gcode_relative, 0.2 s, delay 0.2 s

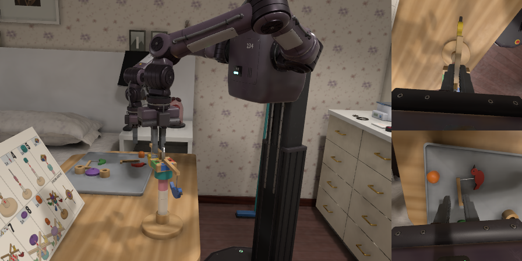R 454 -345 111, 0 0 -100, 30 96 0, 23. L 539 162 236, 0 -1 -100, -100 -1 0, 9. Base. Camera 852 976 520, -46 -85 -25, -89 46 4

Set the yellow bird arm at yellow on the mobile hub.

T2 G91 G1 X-0.2 Y0.3 Z-5.0 A0.1 B0.1 C0.1 S0.0
